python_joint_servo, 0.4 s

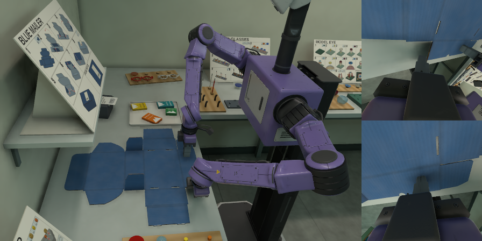R joints 122 -1 43 107 -49 -47 95, 389 5 835, 1 0 -100, -2 -100 0, 0. L joints 129 74 29 118 -42 -64 38, 392 250 870, -9 -48 -87, -1 -88 48, 0. Torso joints 738. Base. Camera 626 988 1661, -16 -82 -54, -99 15 8
right.servo_j([2.122, -0.026, 0.755, 1.866, -0.855, -0.828, 1.652])
right.gripper.move(0.000)
left.servo_j([2.253, 1.285, 0.507, 2.066, -0.739, -1.117, 0.669])
left.gripper.move(0.000)
torso.move(0.738)
base.move(0.000, 0.000, 0.000)

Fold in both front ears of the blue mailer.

right.servo_j([2.108, -0.032, 0.746, 1.858, -0.866, -0.816, 1.651])
right.gripper.move(0.005)
left.servo_j([2.250, 1.077, 0.523, 2.198, -0.989, -0.885, 0.961])
